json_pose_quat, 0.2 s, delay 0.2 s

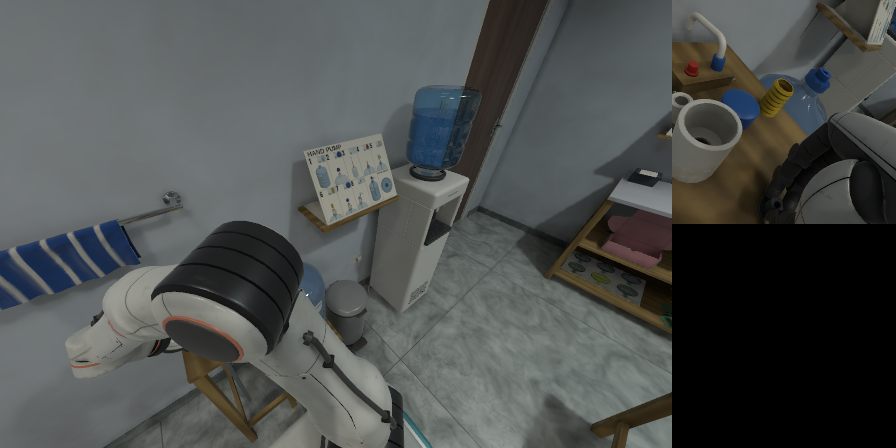R 481 198 26, -1 -1 -100, 35 -94 1, 6, tips 21 51 176, 34 82 178, 9 76 177, -14 60 80, -31 59 73. Base. Camera 11 105 698, 64 -48 -59, -60 -80 0
{"arm": {"position": [0.481, 0.198, 0.026], "rotation": [0.004, 0.984, 0.176, -0.004], "gripper": 0.006, "thumb": [0.021, 0.051, 0.176], "index": [0.034, 0.082, 0.178], "middle": [0.009, 0.076, 0.177], "ring": [-0.014, 0.060, 0.080], "little": [-0.031, 0.059, 0.073]}, "base": [0.000, 0.000, 0.000]}

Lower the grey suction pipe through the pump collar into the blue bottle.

{"arm": {"position": [0.481, 0.197, 0.031], "gripper": 0.000, "thumb": [0.023, 0.062, 0.173], "index": [0.032, 0.075, 0.176], "middle": [0.009, 0.074, 0.176], "ring": [-0.015, 0.061, 0.079], "little": [-0.030, 0.058, 0.073]}}
